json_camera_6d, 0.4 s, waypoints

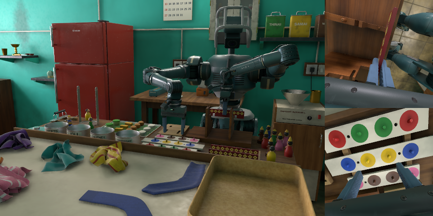R 53 107 1315, 0 97 22, -94 -8 33, 76. L 334 24 1488, -1 98 22, 34 -20 92, 5. Base. Camera 475, 1 -98 -22
{"right": {"position": [0.053, 0.107, 1.315], "rotation": [-0.338, 0.209, -0.917, -0.941, -0.079, 0.329], "gripper": 0.076}, "left": {"position": [0.334, 0.024, 1.488], "rotation": [-0.941, -0.082, 0.327, 0.337, -0.205, 0.919], "gripper": 0.005}, "base": [0.000, 0.000, 0.000]}

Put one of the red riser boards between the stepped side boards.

{"right": {"position": [0.054, 0.107, 1.315], "rotation": [-0.339, 0.209, -0.917, -0.941, -0.079, 0.329], "gripper": 0.076}, "left": {"position": [0.334, 0.031, 1.496], "rotation": [-0.941, -0.084, 0.327, 0.338, -0.206, 0.919], "gripper": 0.000}, "base": [0.000, 0.000, -0.001]}
